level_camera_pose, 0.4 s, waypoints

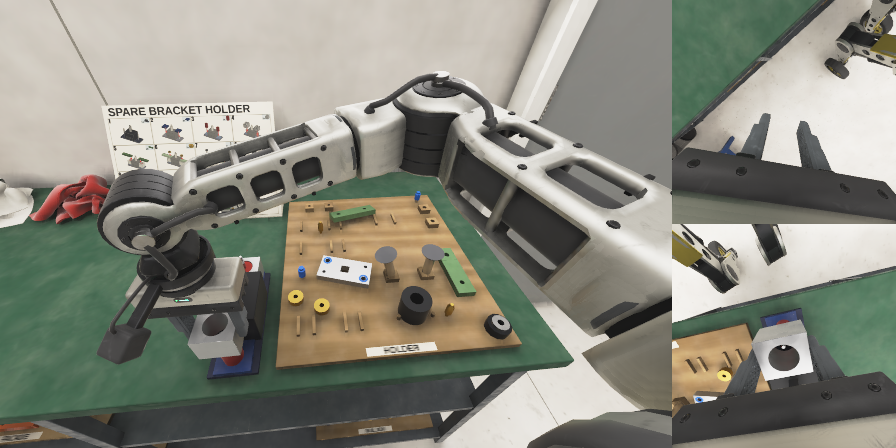R -168 350 184, 0 100 0, -100 0 -10, 57. L -495 278 2, 0 100 0, 69 0 -72, 36. Base. Head -20 40. Camera 1256, 0 65 76, 100 0 0
R458587296500600500400500490057 L376570250500600500569500428036 B500500500 E500500

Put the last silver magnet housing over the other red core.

R458590296500600500400500490048 L376569250
